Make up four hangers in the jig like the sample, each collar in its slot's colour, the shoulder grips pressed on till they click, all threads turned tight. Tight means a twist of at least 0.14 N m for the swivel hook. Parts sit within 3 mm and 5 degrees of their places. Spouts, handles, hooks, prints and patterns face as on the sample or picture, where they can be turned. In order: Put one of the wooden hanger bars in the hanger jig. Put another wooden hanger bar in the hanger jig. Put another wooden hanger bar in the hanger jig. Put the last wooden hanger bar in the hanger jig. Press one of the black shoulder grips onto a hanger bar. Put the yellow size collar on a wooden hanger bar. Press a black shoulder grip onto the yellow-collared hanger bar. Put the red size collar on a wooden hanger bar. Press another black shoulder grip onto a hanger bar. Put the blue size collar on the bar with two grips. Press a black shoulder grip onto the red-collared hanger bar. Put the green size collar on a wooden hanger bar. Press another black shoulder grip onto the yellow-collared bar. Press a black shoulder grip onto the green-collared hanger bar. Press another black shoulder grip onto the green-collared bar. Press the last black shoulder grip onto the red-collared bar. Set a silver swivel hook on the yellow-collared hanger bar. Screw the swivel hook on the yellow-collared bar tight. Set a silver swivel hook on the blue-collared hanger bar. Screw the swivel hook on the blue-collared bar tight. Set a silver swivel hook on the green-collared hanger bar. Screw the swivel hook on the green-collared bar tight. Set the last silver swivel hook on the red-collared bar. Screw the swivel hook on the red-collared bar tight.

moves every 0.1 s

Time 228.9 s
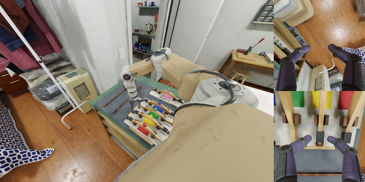C543 R504641350516597483442495419036t500474646i500526646e538544351 L394604239500600500409500458041t500529646i500471646e387518189 E452543

R545462501495498510500e566473504
R556471499496498509500e572483496
R561479497499498507500e573492488
R563484497501498505500
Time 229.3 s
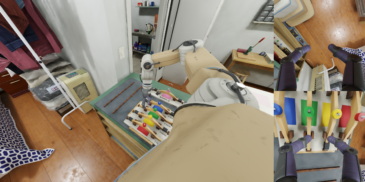C543 R524629350503598479445484418036t500474646i500527646e567537350 L394604239500600500409500458041t500529646i500471646e386519189 E452543

R564488496503498503500
R560491496504499502500
R545494496503499501500
R527497497502499499500
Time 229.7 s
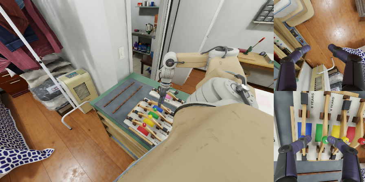C543 R547625349499599483448485416036t500473646i500527646e592540338 L394604240500600500409500458041t500529646i500471646e386519189 E452543

R516497499
R516497499502500499500e509496493 Le501500502
R517497498502500499500e511495491
R518498497502500499500e510494491
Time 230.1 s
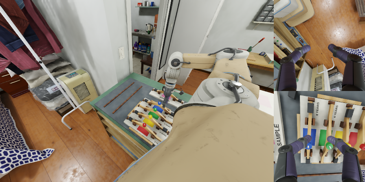C543 R554625349500599485448488415036t500473646i500527646e597540334 L394604240500600499409500458041t500529646i500471646e386519189 E452543

R517498498502500500500e509495492 Le501500502
R522498498502499499500e511493488
R538498497504499498500e520486478
R554498496506499497500e523474470
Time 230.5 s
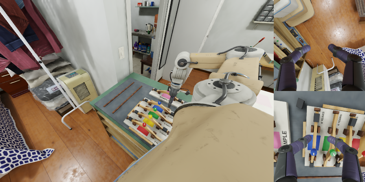C543 R565624349502599489449491414036t500473646i500527646e603536327 L394604239500600499409500458041t500529646i500471646e386518189 E452543

R563498496506499496500e521469468
R564499496505499494500e515474472
R562501496504499493500e512482475
R563503496503499493500e509489479
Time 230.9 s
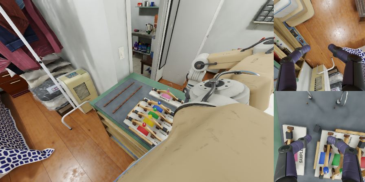C543 R591625348509599496450501413036t500473646i500527646e610525315 L394604240500600500409500458041t500529646i500471646e386518190 E452543

R563505496501499493500e507493484
R563506496500499492500
R561508496499498491500
R560510496498498491500
